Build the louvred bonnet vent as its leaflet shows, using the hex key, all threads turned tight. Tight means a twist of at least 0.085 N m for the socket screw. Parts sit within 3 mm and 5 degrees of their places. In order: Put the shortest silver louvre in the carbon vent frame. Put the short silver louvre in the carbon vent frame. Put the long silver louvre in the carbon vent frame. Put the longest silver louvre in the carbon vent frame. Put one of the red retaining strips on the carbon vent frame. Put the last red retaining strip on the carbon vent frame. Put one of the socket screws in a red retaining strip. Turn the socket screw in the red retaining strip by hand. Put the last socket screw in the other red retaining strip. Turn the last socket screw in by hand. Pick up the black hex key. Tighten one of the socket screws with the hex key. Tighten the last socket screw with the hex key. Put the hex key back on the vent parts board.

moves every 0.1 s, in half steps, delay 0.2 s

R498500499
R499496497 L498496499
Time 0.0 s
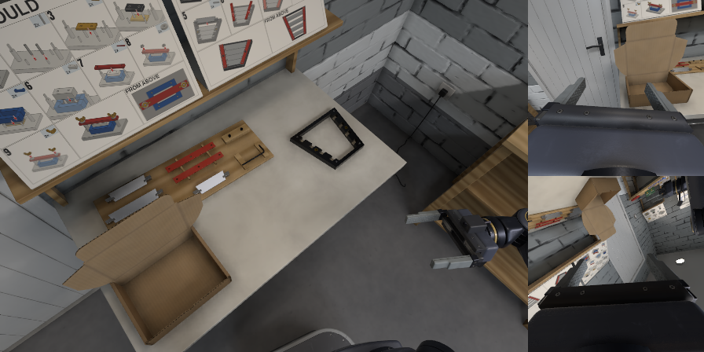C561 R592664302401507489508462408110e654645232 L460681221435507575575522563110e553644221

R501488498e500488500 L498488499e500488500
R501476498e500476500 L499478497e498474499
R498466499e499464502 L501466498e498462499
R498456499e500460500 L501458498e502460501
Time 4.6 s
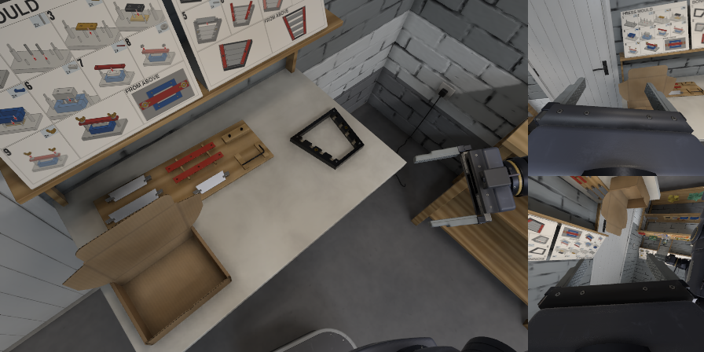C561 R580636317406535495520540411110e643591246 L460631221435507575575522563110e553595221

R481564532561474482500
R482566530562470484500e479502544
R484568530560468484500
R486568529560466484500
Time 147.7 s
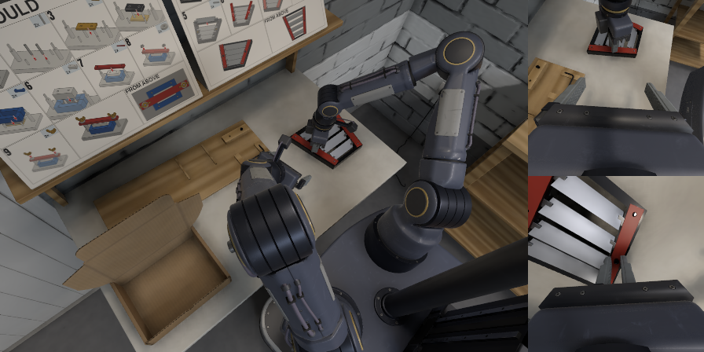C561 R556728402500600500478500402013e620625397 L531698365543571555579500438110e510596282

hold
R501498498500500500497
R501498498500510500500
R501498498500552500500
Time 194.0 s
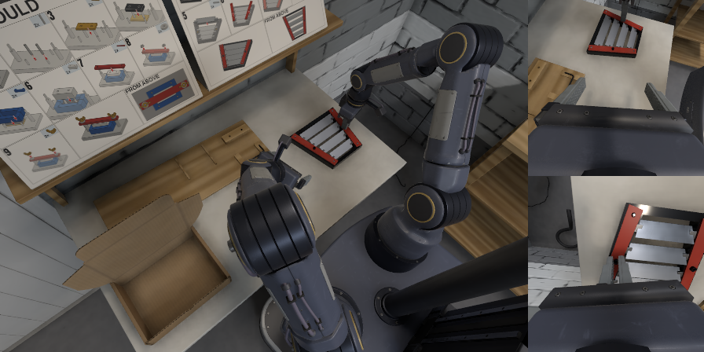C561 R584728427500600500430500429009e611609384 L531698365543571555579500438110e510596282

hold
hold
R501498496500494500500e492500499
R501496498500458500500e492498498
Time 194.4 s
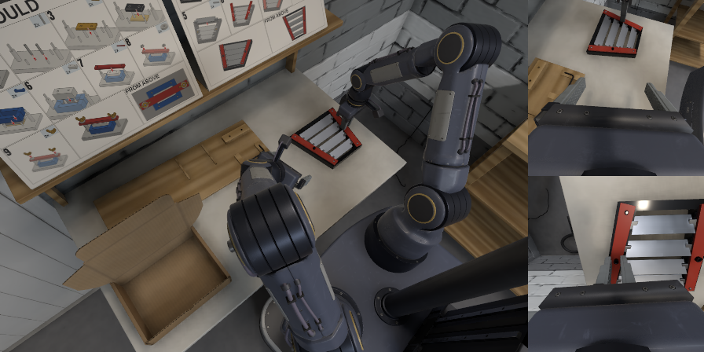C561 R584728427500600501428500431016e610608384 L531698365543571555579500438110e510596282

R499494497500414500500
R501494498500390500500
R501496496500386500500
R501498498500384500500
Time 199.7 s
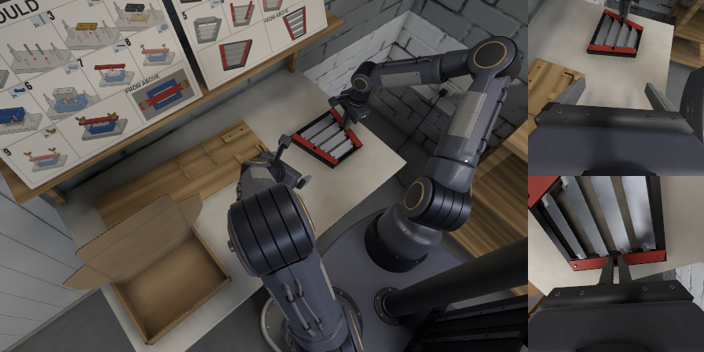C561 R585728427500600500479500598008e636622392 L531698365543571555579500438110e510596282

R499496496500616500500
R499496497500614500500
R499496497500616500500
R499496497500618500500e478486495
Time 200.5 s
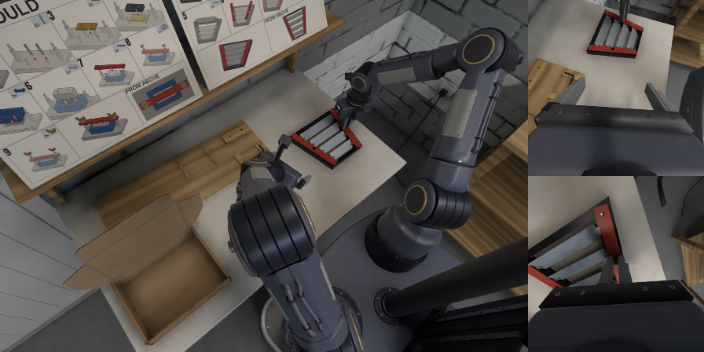C561 R585729427500600500600500508008e626615389 L531698365543571555579500438110e510596282

R499496497501614498500e477488494
R499496497502616501500
R501496498502618501500
R501496498500616500500
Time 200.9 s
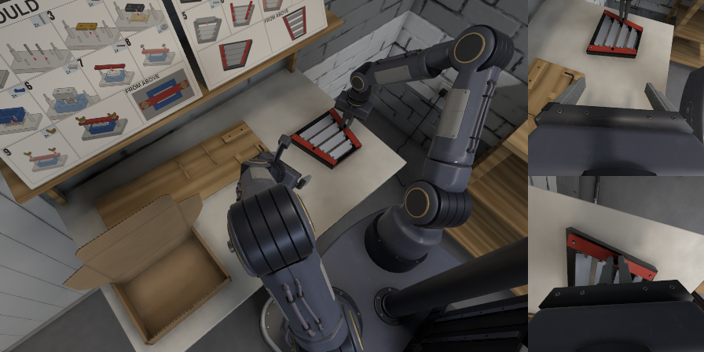C561 R584729427500600500564500423008e621612387 L531698365543571555579500438110e510596282

R501496498500614500500
R501496498500614500500e477492493
R501496498500616500500
R501496498502616501500
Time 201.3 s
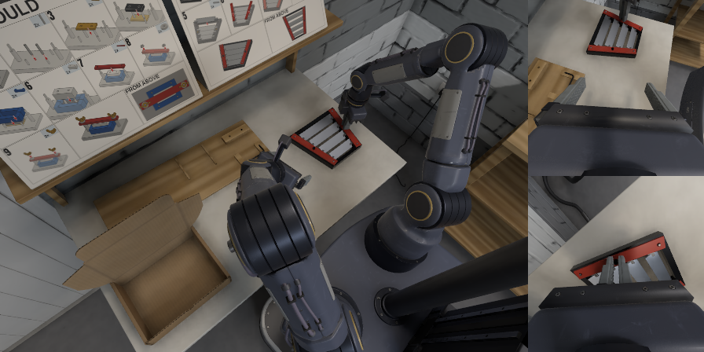C561 R584729427500600499485499401008e615610385 L531698365543571555579500438110e510596282

R499496497503612499500
R499496496501572498500e467492491
R501496498500528500507
R501496498
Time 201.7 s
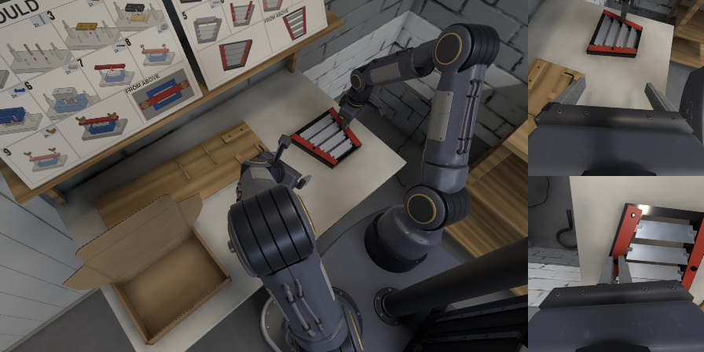C561 R584729427500600500430500429008e608609384 L531698365543571555579500438110e510596282

hold
hold
R501498498500494500500
R501496498500456500500
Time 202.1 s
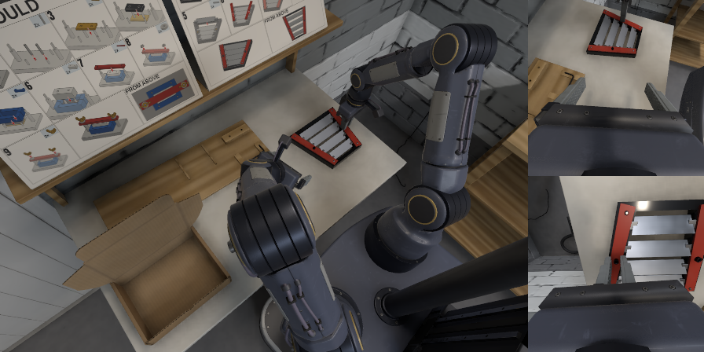C561 R584728427500600500428500431015e608608383 L531698365543571555579500438110e510596282

R501492496500412500500
R501494496500390500500
R501496498500384500500
R499498497500386500500
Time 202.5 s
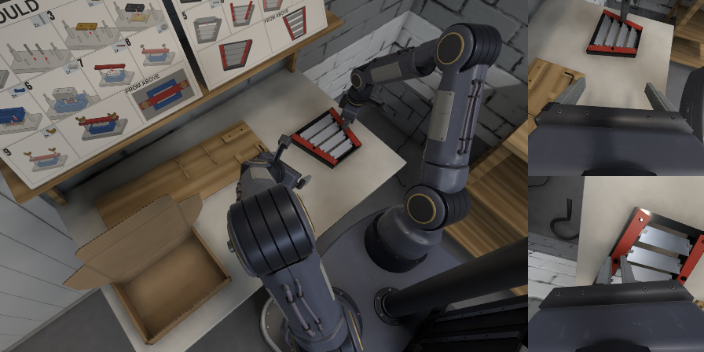C561 R585727427500600500473500404015e612609384 L531698365543571555579500438110e510596282

R499498497500382500500
R501498498500384500500e532512511
R501498498500384500500
R501498498500384500500
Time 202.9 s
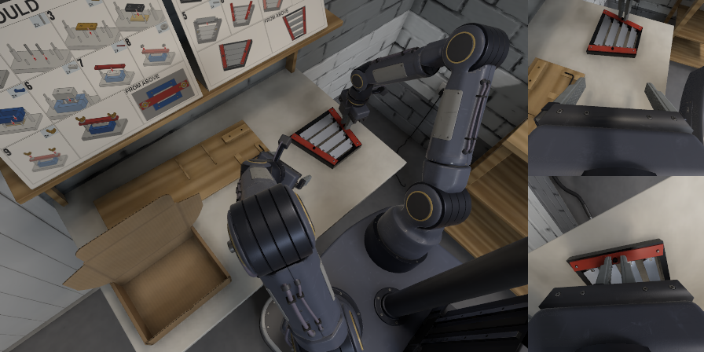C561 R585727427500600500563500422015e618611386 L531698365543571555579500438110e510596282

R499498496500384500500
R501498498500384500500e529516509
R501498498500382500500
R501498498500386500500
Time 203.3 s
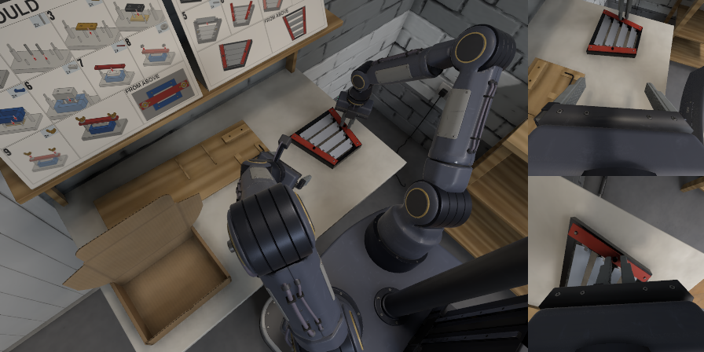C561 R585727427500600500600500496015e624613387 L531698365543571555579500438110e510596282

R499498497500384500500
R499500497500382500500
R501500498500382500500e526520511
R501498498500384500500
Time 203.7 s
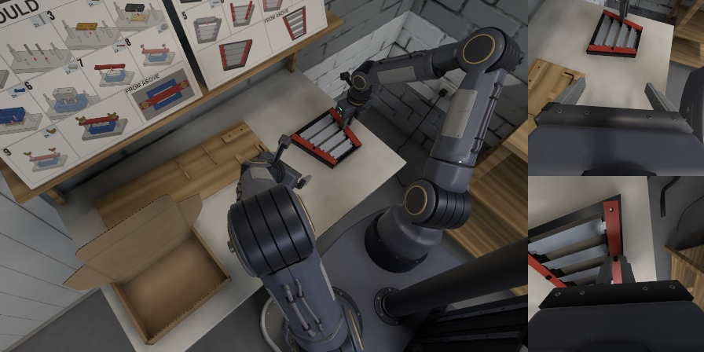C561 R584727427500600500576500565015e628616389 L531698365543571555579500438110e510596282

R501498498500384500500
R499498497500386500500e523520507
R499498496500386500500
R501498496502382501500
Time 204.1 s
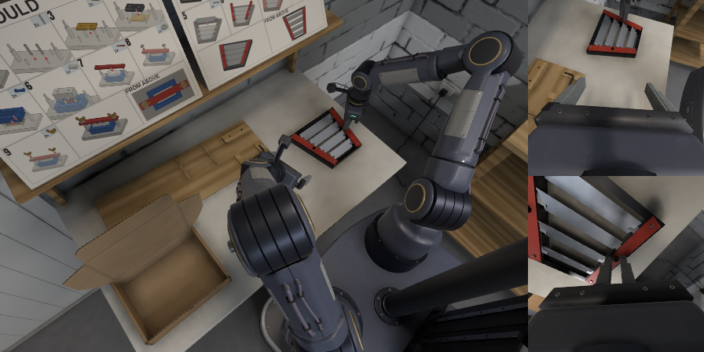C561 R584727427500600499492501600015e634620390 L531698365543571555579500438110e510596282

R501498498502382501500e523520507
R501498498500384500500
R501498498500384500500
R499498497500382500500e521524507
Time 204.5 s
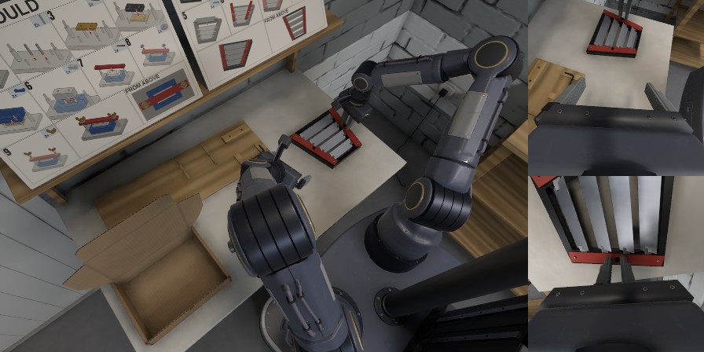C561 R585727427500600500426500567015e639624392 L531698365543571555579500438110e510596282

R499498497500384500500
R501498498500384500500
R501498498502384501500e519524506
R501502496500384500500
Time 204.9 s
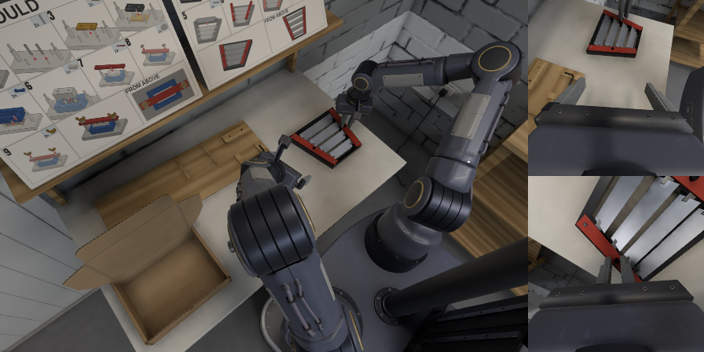C561 R585727427500600500402500478015e643628393 L531698365543571555579500438110e510596282

R499506497500388500494
R499504497500428500500
R499500497500470500500
hold
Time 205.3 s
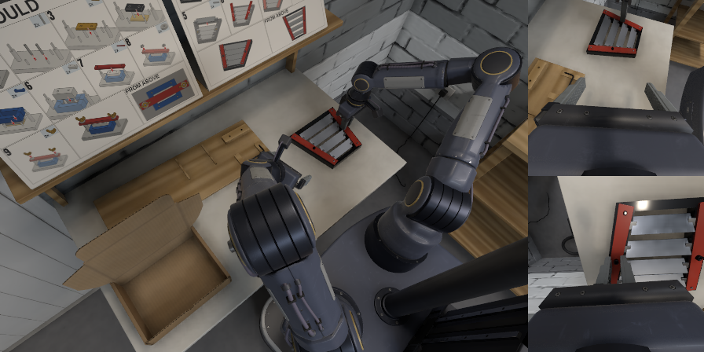C561 R584728427500600500434500425015e646633394 L531698365543571555579500438110e510596282

R501498498500500500497
hold
hold
R501498498500500500497
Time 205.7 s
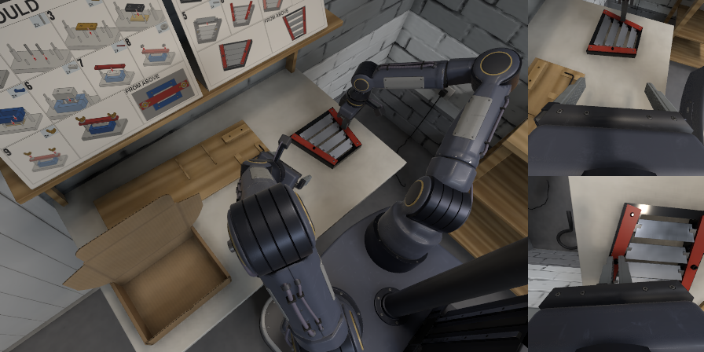C561 R584728427500600500436500423008e646633394 L531698365543571555579500438110e510596282

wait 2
R501498498502546501500e498496499
R501498498502590501500
R501498498500610500500
R501498498500610500500
R501498498500610500500e482482496
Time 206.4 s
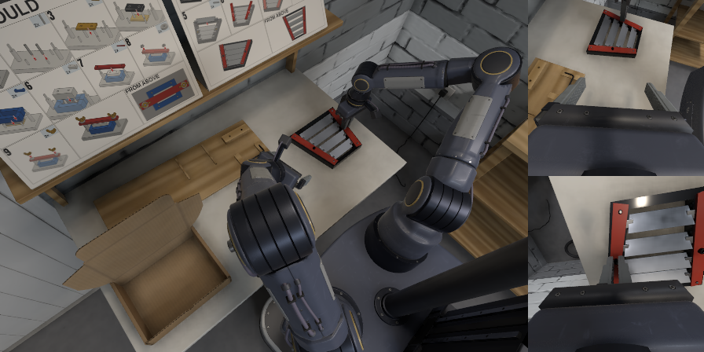C561 R584728427500600500410500456008e644630394 L531698365543571555579500438110e510596282

R501498498501610498500
R501498496501612498500
R501498496500612500500e482482496
R501498496500610500500
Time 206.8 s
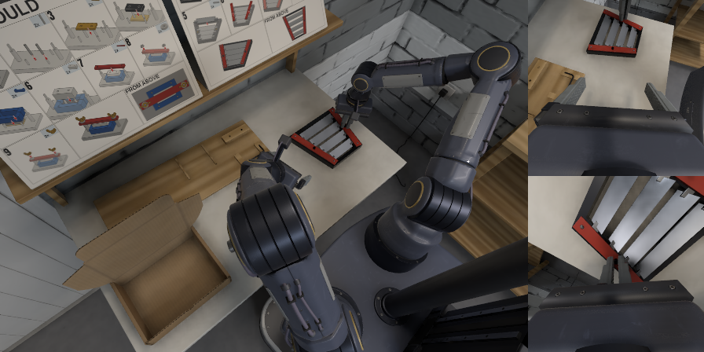C561 R584728427500600500406500535008e639626392 L531698365543571555579500438110e510596282

R501498498500610500500
R501498498501612498500
R501498498501612498500e480486496
R501498496500612500500
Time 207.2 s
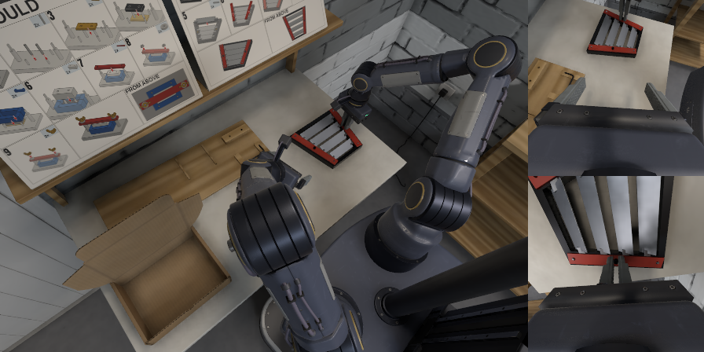C561 R584728427500600500461500592008e635622391 L531698365543571555579500438110e510596282

R501498496500610500500
R499498496500612500500
R499498497500610500500
R499498497500612500500e478488495
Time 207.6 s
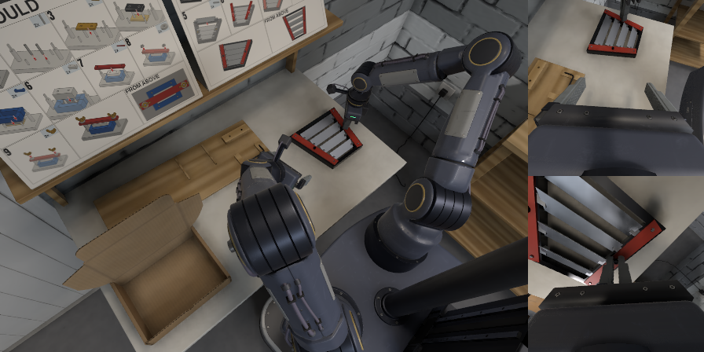C561 R585728427500600500549500587008e631618390 L531698365543571555579500438110e510596282

R499498497500612500500
R499498497500610500500
R499498497500612500500
R499498497500614500500e477488494
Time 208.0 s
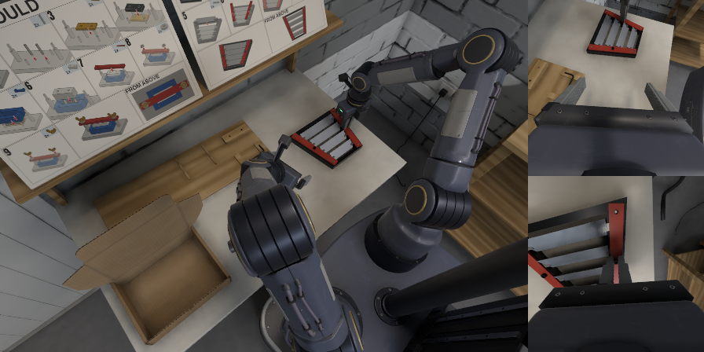C561 R585729427500600500594500535008e626615388 L531698365543571555579500438110e510596282

R499496497500610500500
R499496497500610500500
R499496497502612501500
R499496497502612501500e477490494
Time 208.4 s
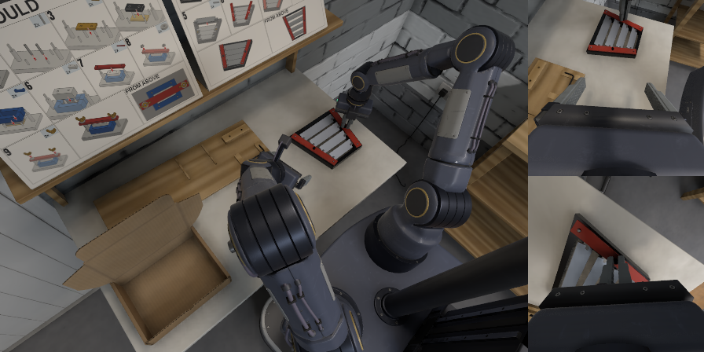C561 R585729427500600499585500447008e621613387 L531698365543571555579500438110e510596282

R501496498500610500500
R501496496500610500500
R501496498501604498500
R501496498500566500500
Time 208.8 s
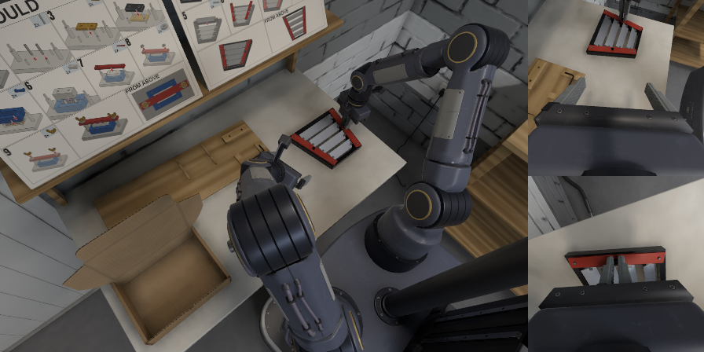C561 R584729427500600500519500402008e615610385 L531698365543571555579500438110e510596282

R501496498500526500500
hold
hold
hold
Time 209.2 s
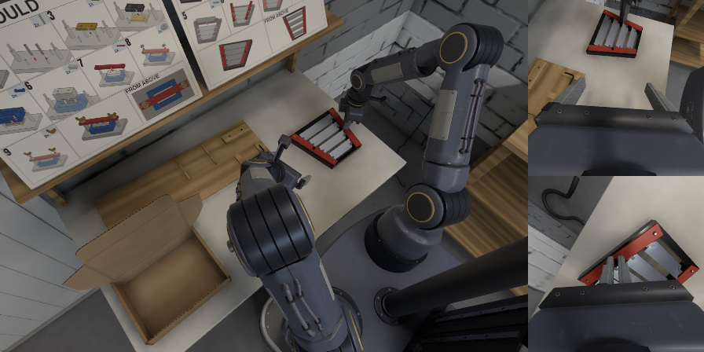C561 R584729427500600500489500401008e613609385 L531698365543571555579500438110e510596282

hold
hold
R501494498
hold
hold
hold
R501496498500500500506
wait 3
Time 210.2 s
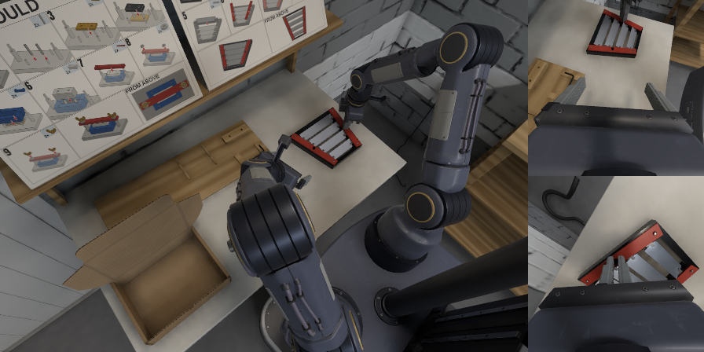C561 R585728427500600500489500401014e613609385 L531698365543571555579500438110e510596282

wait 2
R499496496
R499492496
R497482497502498501500
R491470495501496503500
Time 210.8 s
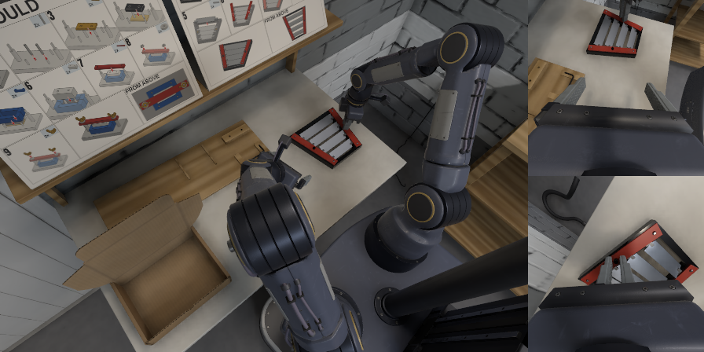C561 R585728427500600500489500401014e613609384 L531698365543571555579500438110e510596282

R473466487499492510508
R445470476498486520500e522492490
R420480468497480528500e521500499
R405486463498476533500e519508506
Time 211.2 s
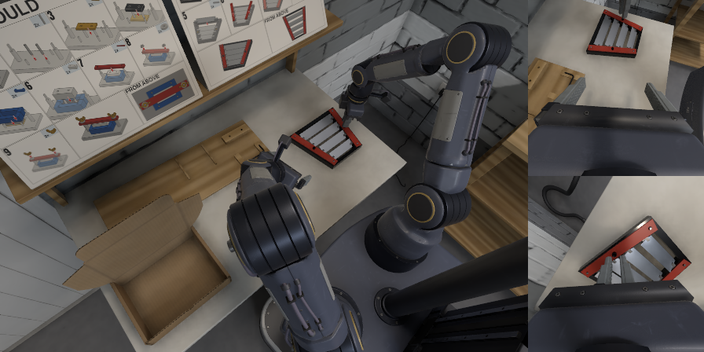C561 R578722424492600499495499400015e616606381 L531698365543571555579500438110e510596282

R396490458498474537500
R395492455498472539500
R395494455496472539500
R395498455494474538500
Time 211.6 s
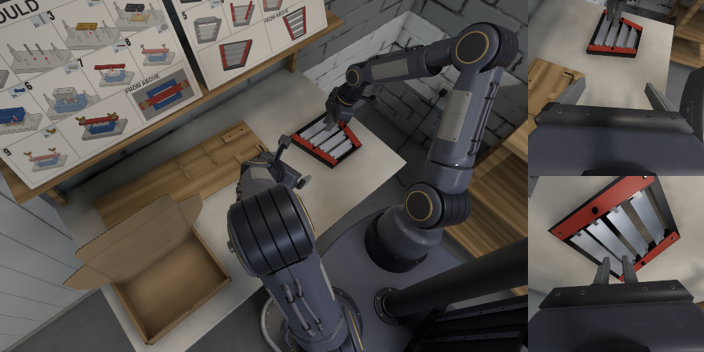C561 R560720417471596495512498401022e619609384 L531698365543571555579500438110e510596282

R397502456490474537500
R397508454486472537500
R398512452484472537500e501594568
R398514452484472537500
